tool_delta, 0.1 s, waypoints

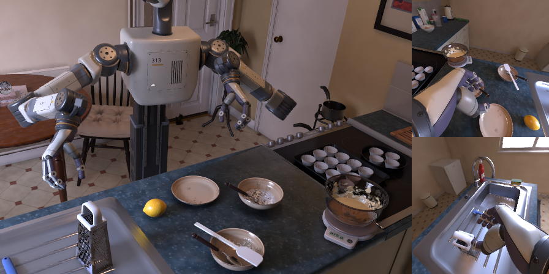R -304 701 983, 51 76 -40, -70 10 -70, 42, tips 15 18 124, 21 75 125, 3 75 125, -12 76 122, -27 78 109. L 137 673 1336, -35 77 -53, -88 -9 46, 42, tips 15 -19 124, 21 -75 125, 4 -76 125, -13 -76 122, -28 -78 110. Base. Camera 950, 4 48 87, 100 -8 0

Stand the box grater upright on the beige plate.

R503495499499500500501t500500500l500500500 L497498497500501499501t500500500i500500500m500500500r500500500l500500500 B500502502
